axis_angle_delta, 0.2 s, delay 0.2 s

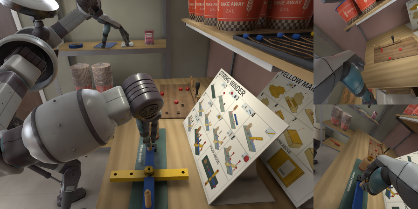R 446 -647 995, 0 0 -100, 58 81 0, 5, tips 22 46 153, 34 72 154, 9 70 154. L 509 15 1203, 0 0 -100, -100 0 0, 119, tips 21 14 152, 30 -130 154, 6 -130 154. Camera 270 -1134 1406, 35 81 -47, 91 -41 -2

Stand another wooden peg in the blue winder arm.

right position: 0.0 0.0 -0.3; gripper: 0.0; thumb: 0.0 0.7 -0.2; index: -0.1 -0.4 -0.1; middle: 0.0 -0.3 -0.1
